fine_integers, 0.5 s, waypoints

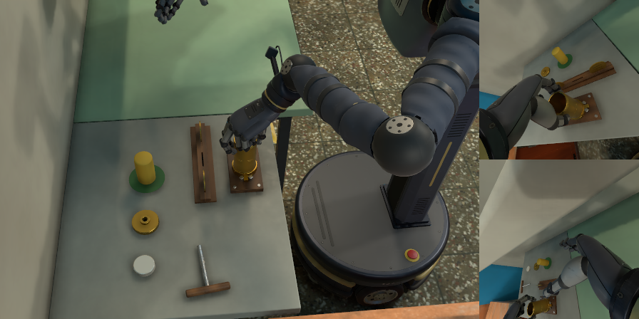R 600 -81 254, 7 96 -28, 91 -18 -38, 96, tips 15 -12 123, 21 106 124, 4 106 125, -13 107 122, -28 104 102. L 481 218 102, -1 0 -100, -98 -21 1, 44, tips 16 -17 124, 24 -76 125, 6 -76 125, -10 -40 64, -22 -39 58. Camera 593 1014 1057, -8 -62 -78, -99 11 1
59997,-8112,25397,-16653,-10139,-8459,9600,1493,-1201,12307,2112,10563,12425,394,10632,12533,-1255,10667,12163,-2815,10435,10223,48134,21804,10230,24393,-19720,-124,4448,1577,-1677,12415,2399,-7614,12501,597,-7637,12506,-952,-3987,6411,-2152,-3932,5776

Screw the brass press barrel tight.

60068,-8116,25353,-16664,-10137,-8460,9600,1492,-1200,12307,2112,10562,12425,393,10631,12533,-1256,10666,12164,-2815,10434,10224,48160,21823,10322,14527,-27818,-130,2949,1613,-3858,11973,2298,-6421,12310,598,-6546,12210,-947,-3981,5959,-2078,-3958,5403
